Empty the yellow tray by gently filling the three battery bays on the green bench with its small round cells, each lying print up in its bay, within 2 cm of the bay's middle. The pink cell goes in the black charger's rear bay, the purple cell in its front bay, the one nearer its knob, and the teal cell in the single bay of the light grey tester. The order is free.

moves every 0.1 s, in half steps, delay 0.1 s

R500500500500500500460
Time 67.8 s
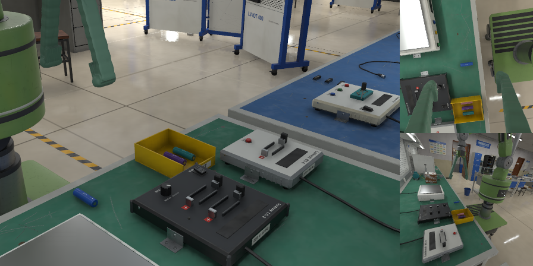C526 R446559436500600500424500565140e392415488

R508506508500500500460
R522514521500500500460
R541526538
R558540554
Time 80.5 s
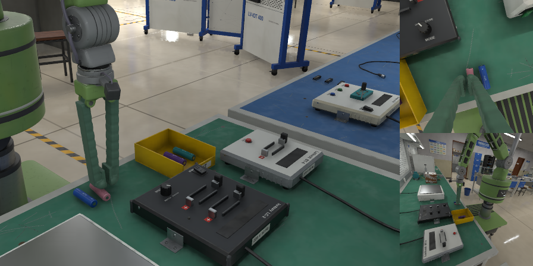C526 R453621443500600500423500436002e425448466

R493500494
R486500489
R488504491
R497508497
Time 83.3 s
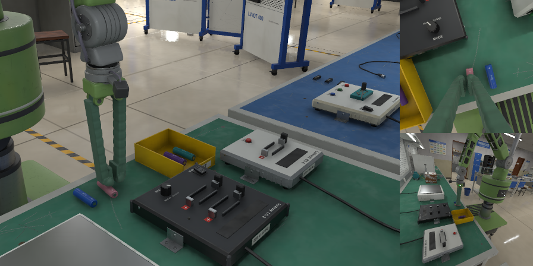C526 R456621446500600500423500436002e427449468

R498494502500532500500
R496494501500546500500
R496496499500558500500
R498496500500564500500
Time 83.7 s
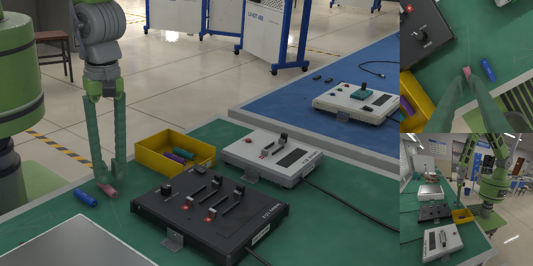C526 R455620446500600500408500460014e426448468

R496496501500566500500
R496498501500566500500
R496500501500566500500
R496500501500566500500
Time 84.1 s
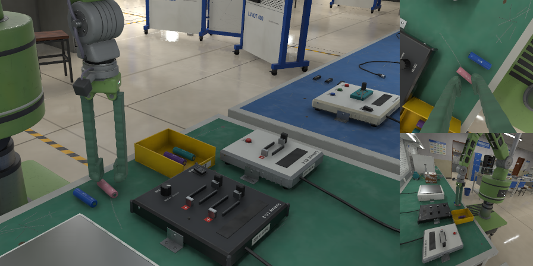C526 R454619446500600500400500510025e426447468

R496498501500566500500
R496498501500566500500
R496500501500566500500
R496500501500566500500
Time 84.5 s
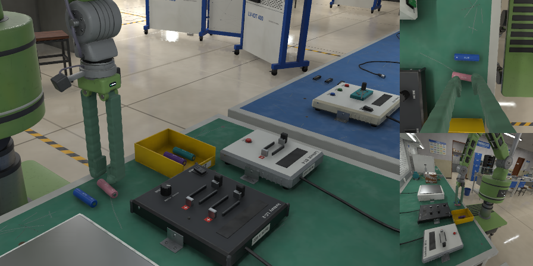C526 R453619447500600500418500557025e425446468

R498498500500566500500
R498498500500566500500
R496500501500566500500
R496500501502566500500
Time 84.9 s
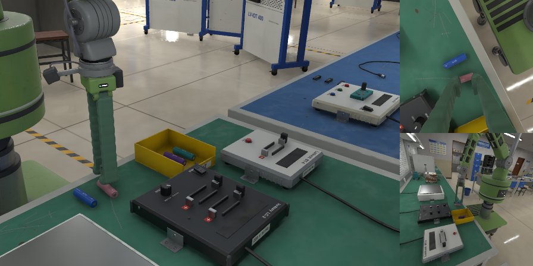C526 R453619447500600500457501590025e425446468

R496500501502566500500
R496500501500566500500
R495500503500564500500
R495500503500564500500
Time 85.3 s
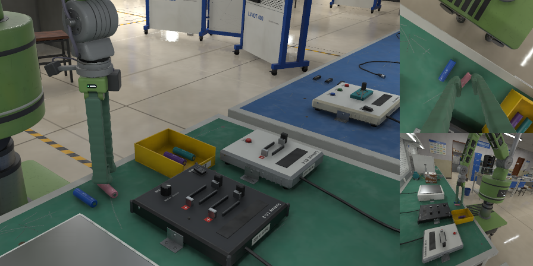C526 R452619447500600500507500600025e424446468

R496500501500566500500
R498500502500566500500
R496500499500564500500
R496500499500556500500
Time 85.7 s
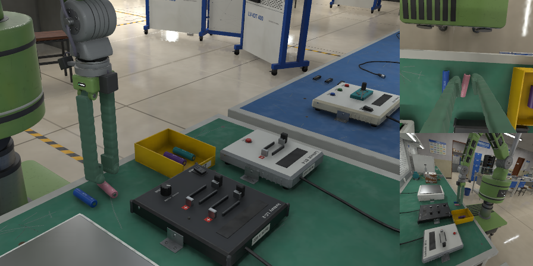C526 R451619447500600500554500584025e424445468

R498500502500544500500
R500500502500524500500
hold
hold
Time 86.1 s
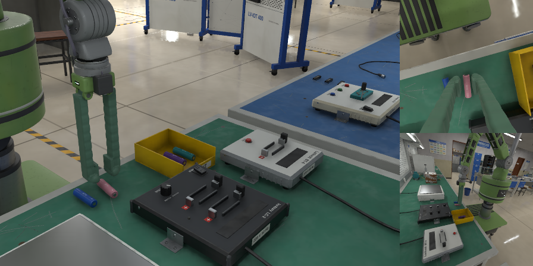C526 R450619447500600499575500566025e424445468

R500512500502504500500
R502524500500510500500
R502528500500508500500
R502526500
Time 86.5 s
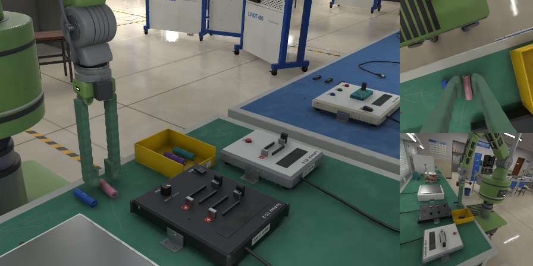C526 R451622447500600500578500563025e425447467

R500520500
R500514500
hold
hold
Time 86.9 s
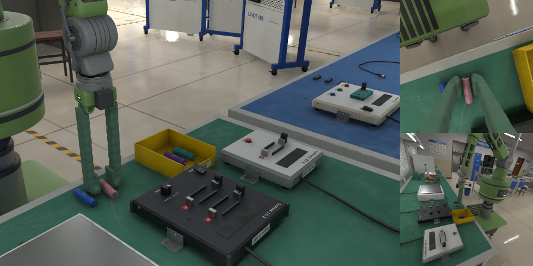C526 R451626447500600500578500563025e427451466

R500502500500500500488
hold
hold
hold
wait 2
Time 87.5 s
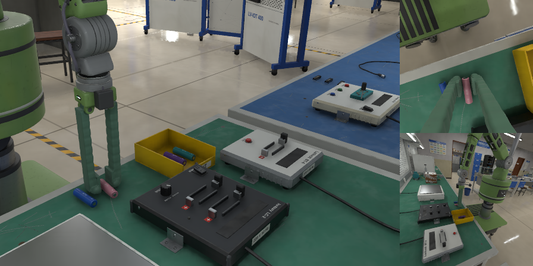C526 R451626447500600500578500563018e427451466

hold
hold
R500484500502500502500
R500464500503500503500
R500440500505500503500
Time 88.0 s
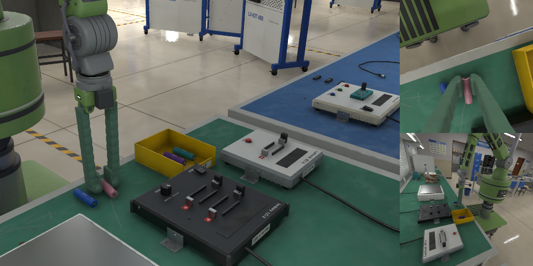C526 R451625448499600500578500563016e427450466

R500424500505500505500
R504428499505502505500
R515442495505508503500
R538462486508522502500
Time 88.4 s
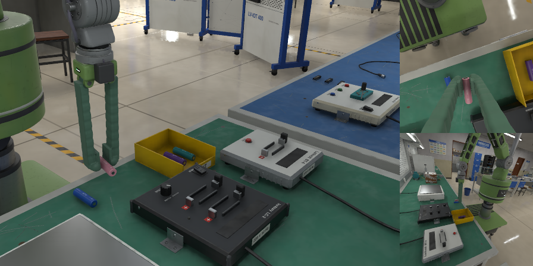C526 R451610448497600504578500562016e421440471

R563476477510536500500
R585490468511548498500
R599498463509556496500
R605500460507560495500
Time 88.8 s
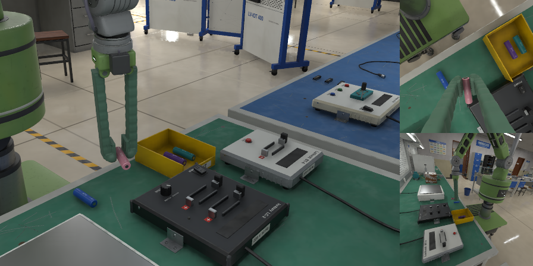C526 R464604443498599511592498540016e422443469

R607500461507562495500
R607500461507562495500
R608502459505562495500
R608502459505562497500
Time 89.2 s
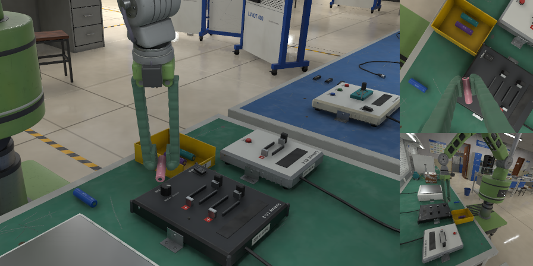C526 R487604433505598517600496494016e429455463

R605502460505560497500
R594504464504554499500
R578506471502546498500
R556514478502534498500
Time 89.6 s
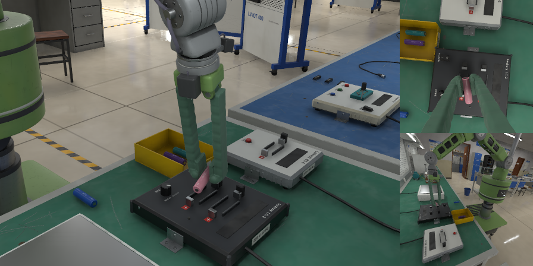C526 R510604425511598518587499451016e436471460

R536518486502520498500
R518512492502510498500
hold
R498500500498500500500
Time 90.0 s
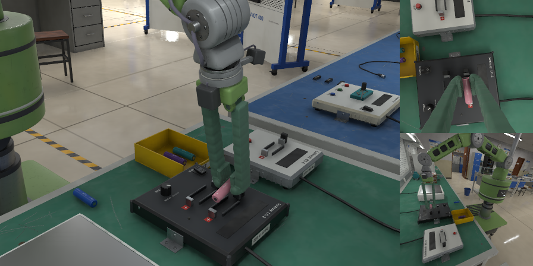C526 R519607421514597518577500436016e439481459

hold
hold
R498512500
R498524500500498500500
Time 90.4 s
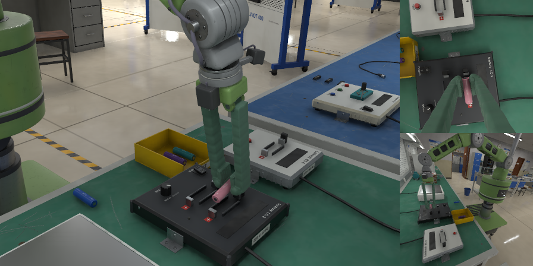C526 R519607421514597517577500436016e439481459

R498526500
R500520500
R500516500
R500512500
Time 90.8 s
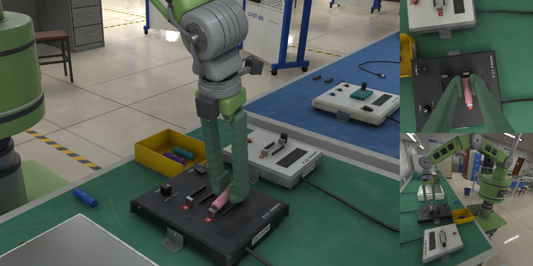C526 R518612421514597517577500437016e439484458

R500506500
hold
hold
R500500500500500500515
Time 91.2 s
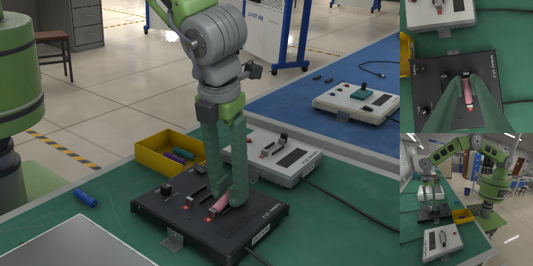C526 R518613421514598517577500437016e440485458

R500500500500500500507
hold
hold
hold
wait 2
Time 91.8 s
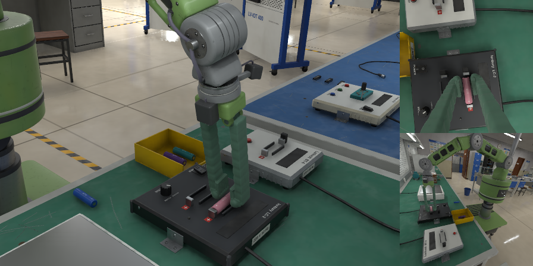C526 R518613421514598517577500437023e440485458

hold
R500484500
R500470502498496502540
R493470513494482501540
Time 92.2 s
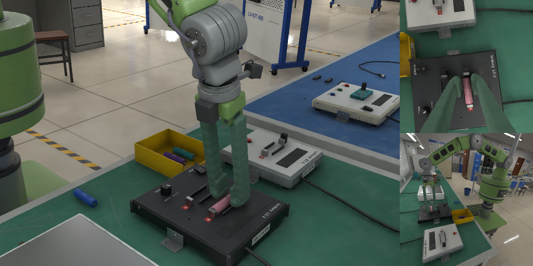C526 R518612421514598517577500437023e439484458

R490478526492464498540
R488484536491448496540
R482490543489438493540
R482496545489434493540
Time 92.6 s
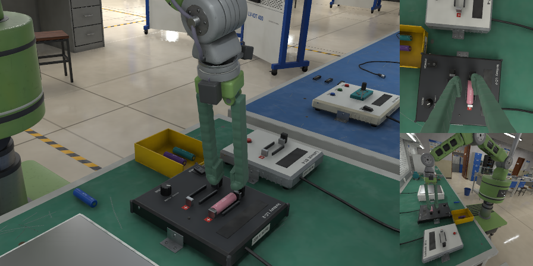C526 R516607426512598514591495459027e439475462

R481498547491434496540
R481500547491434496535
R481500547491434496500
R481498547491434496500
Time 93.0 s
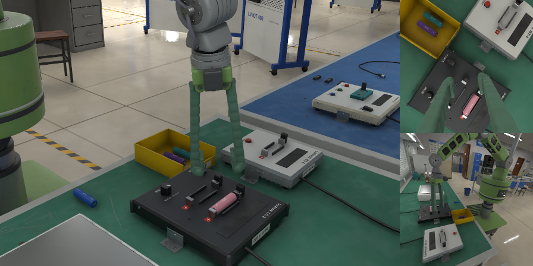C526 R512606437510599512599489509061e439466468

R481500547493432496500
R481500547492432498500
R482500545492434498500
R481500547492434498500
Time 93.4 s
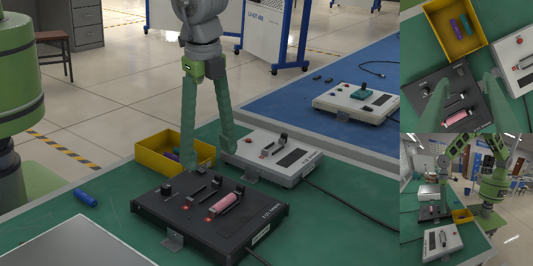C526 R508606447508599509580488558078e439459475

R481500547492434498500
R483500547494432499500
R483500547494432499500
R481500547494434499500
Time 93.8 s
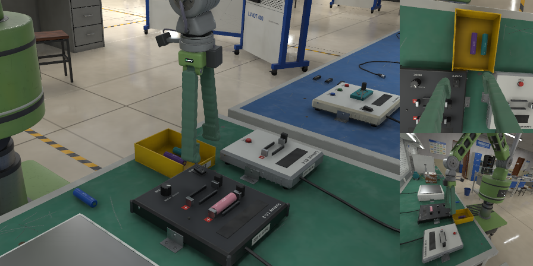C526 R504606458506600507540492591078e439454481

R479500547494434501500
R481500547496434501500
R481502547496432501500
R484502545496432501500
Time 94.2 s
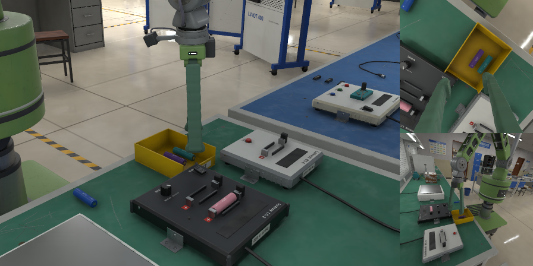C526 R500606468504600504490496599078e439450488

R481502547496434501500
R482508545496436501500
R484514542496440501500
R487520530497456503500
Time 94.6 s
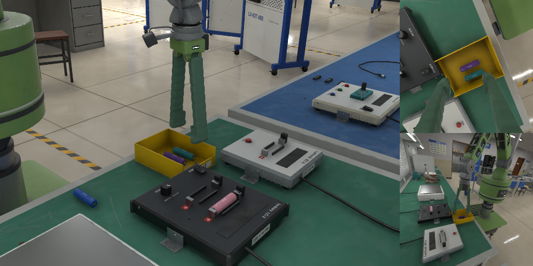C526 R496607479502600502442500581078e440447495

R492522519497472503500
R496514507
hold
R500500500500500500500
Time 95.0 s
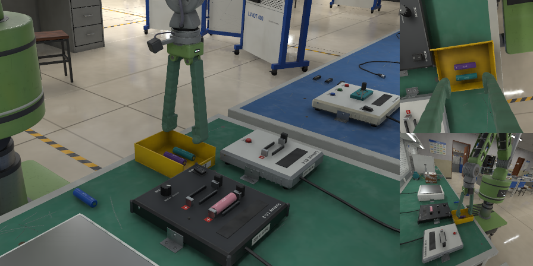C526 R494611483500600500424500565078e442449498

hold
R500504500
R497518497
R495532495
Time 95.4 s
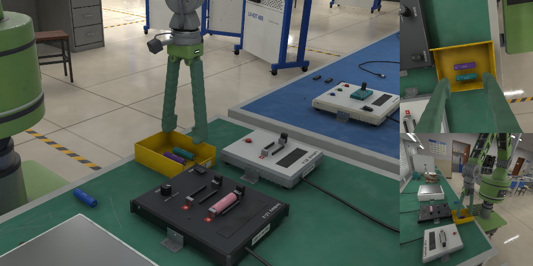C526 R494612483500600500424500565078e442449498

R498542498
R500546500
R500538500
R500528500
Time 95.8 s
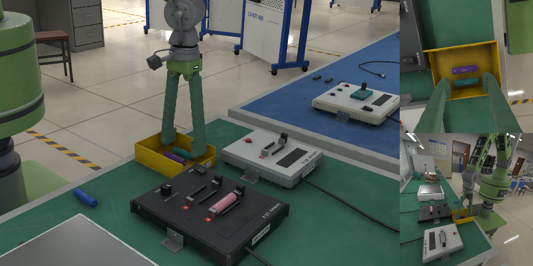C526 R494621483500600500424500565078e445455496

R500518500
R500514500
hold
hold
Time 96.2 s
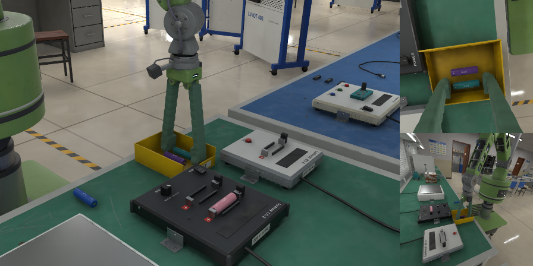C526 R494625483500600500424500565078e447459496

R500500500500500500482
hold
hold
hold
hold
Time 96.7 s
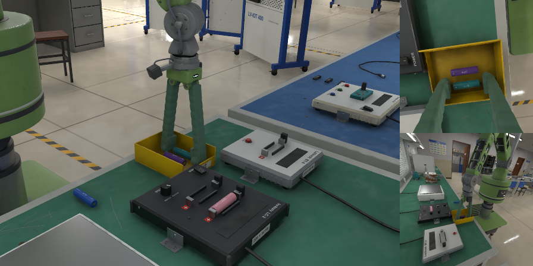C526 R494625483500600500424500565077e448459496

hold
hold
hold
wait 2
R500484500
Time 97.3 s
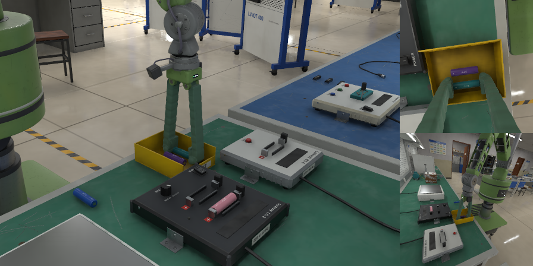C526 R494625483500600500424500565063e448459496

R500464500
R500444500
R500434502
R511442513
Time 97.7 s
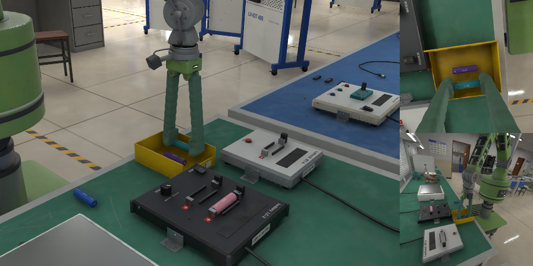C526 R494618483500600499424501565063e444453497

R527460527
R551478548
R566492564
R570502571
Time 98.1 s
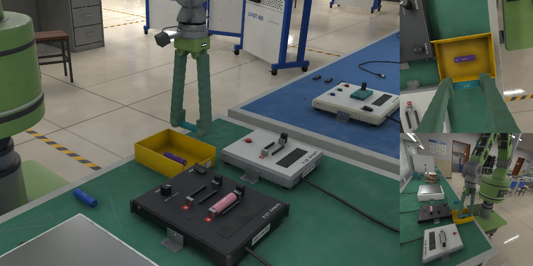C526 R500608489500600499424500565063e443449502

R569512567
R551528548
R529544527
R512554511
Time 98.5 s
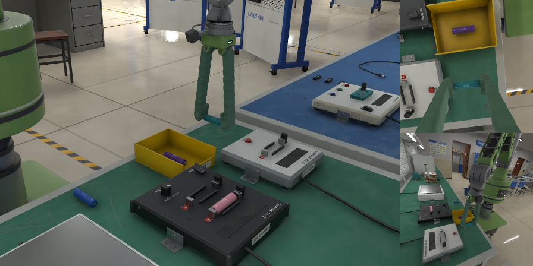C526 R514611503499600499424500565063e450458510

R503556503
R500546500
R498532498
R500520498
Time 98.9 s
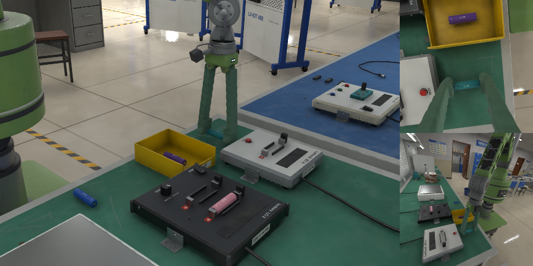C526 R516623504499600499424500565063e454467511

R500514500500500498515
hold
R500502500
hold
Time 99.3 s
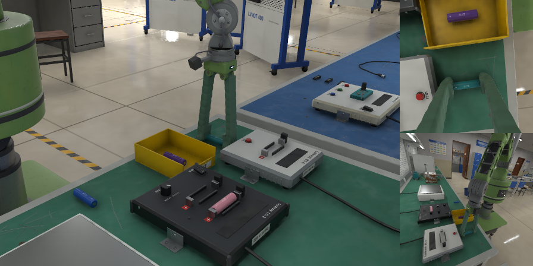C526 R516626504500600500424500565063e455468510

hold
hold
hold
hold
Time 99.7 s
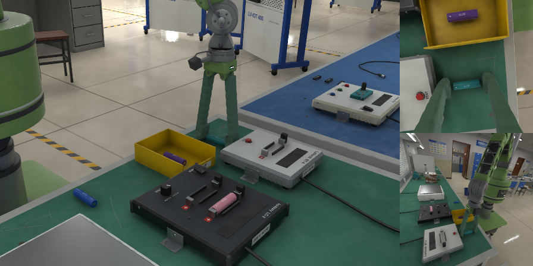C526 R516626504500600500424500565078e455469510

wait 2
R500498500500476500500
R502498502500448500500
R503500503500424500500
R503500505500406500490
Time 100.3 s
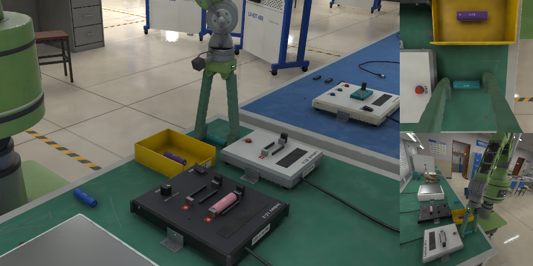C526 R516626504500600500413500549078e455468510

R499500506500398500500
R495500505500396500474
R490500508500400500500
R487500511500408500460
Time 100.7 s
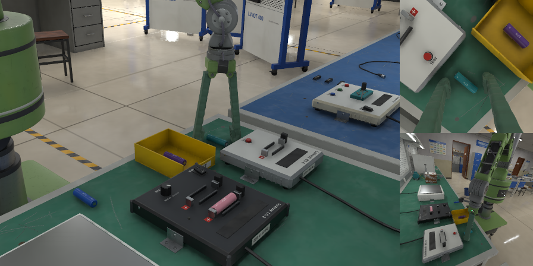C526 R516626505500600500403500475078e455468511

R487500511500426500462
R490500510500446500460
R493502505500472500460
R498502502500492500465
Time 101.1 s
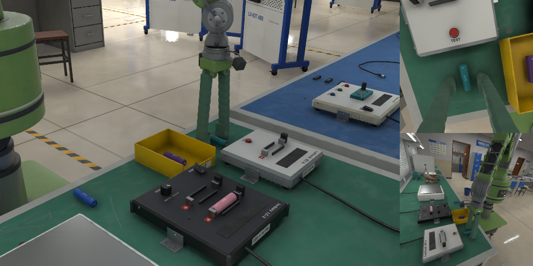C526 R513626508500600500433500426049e454467512

hold
R500502500
hold
hold
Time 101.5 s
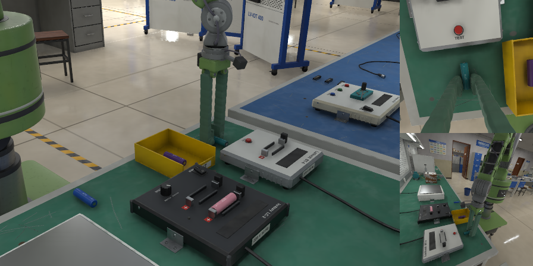C526 R513626508500600500435500424017e454467512

hold
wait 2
R500486500502500502500
R500466500503500505500
R500440500503500505500
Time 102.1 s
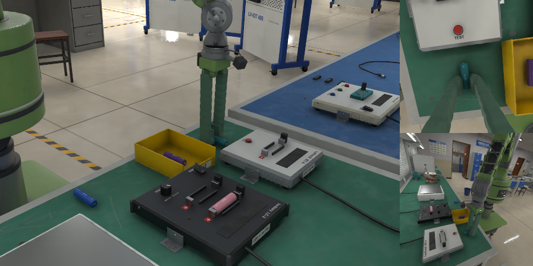C526 R513625508499600500436500424016e454466512

R498424500503500505500
R502428498505504505500
R510444494507512506500
R526462483507528504500
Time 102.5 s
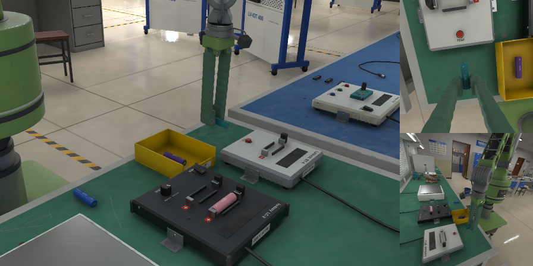C526 R513610508497600503435500424016e450458511

R541476474508544500500
R548488468510556500500
R555494463510562500500
R560500462511564498500
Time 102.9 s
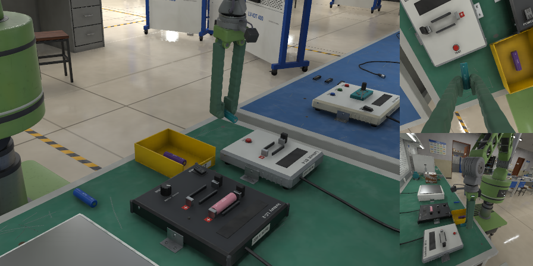C526 R521604502498599511414504448016e450460505

R559500464509566498500
R558500462508566500500
R558500462506564499500
R558500462506564499500
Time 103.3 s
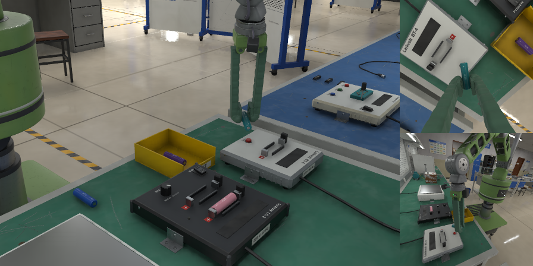C526 R534604494504598517400505497016e453468498

R559500464506566499500
R555504463504562501500
R549508466504556501500
R538512476504542501500
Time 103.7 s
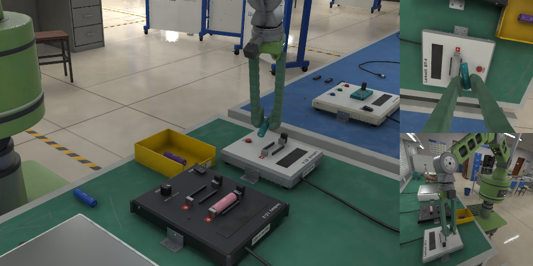C526 R546604485512598518411502545016e455477493

R524514485504526501500
R512512492502514500500
hold
hold
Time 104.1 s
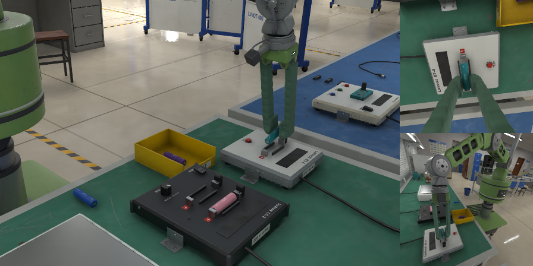C526 R552607481514597518423499564016e457485491

hold
R500512500
R498522498
R498526498
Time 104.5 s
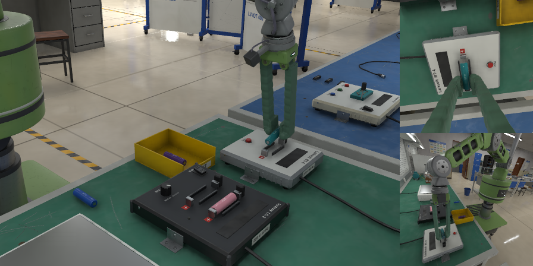C526 R552608481514597517423500564016e457486491

R498522500
R498516500
R500510500
hold
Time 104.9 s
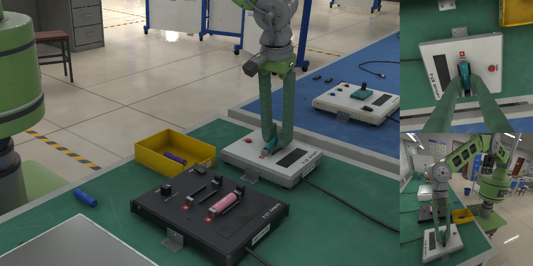C526 R552613481514597517423500564016e457489491

R500502500
hold
hold
R500502500500500500507
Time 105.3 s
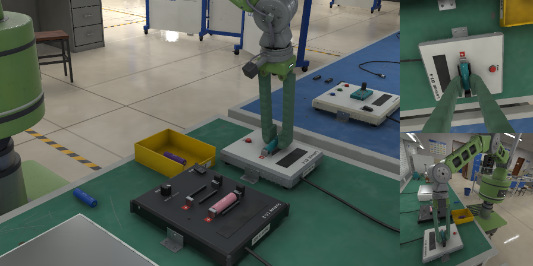C526 R552613481514597517423500564016e457489491

hold
hold
hold
hold
